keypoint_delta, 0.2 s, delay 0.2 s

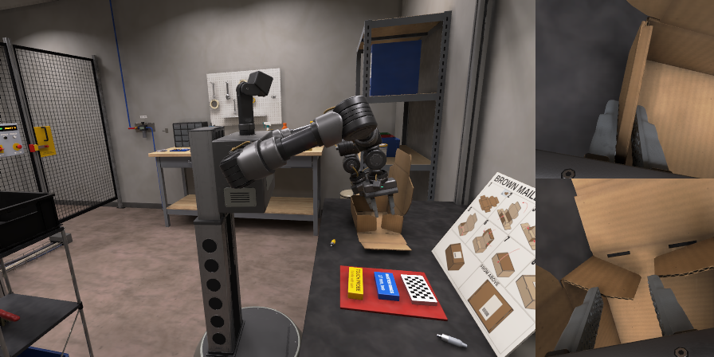R 413 397 1013, 20 98 -3, -96 21 16, 46. L 438 441 1218, 43 90 -7, -18 1 -98, 14. Base. Camera 476, -1 24 97, 100 5 0

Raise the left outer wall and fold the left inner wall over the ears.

R503511498500500498490500500 L504507503498502509495502492 B500500500
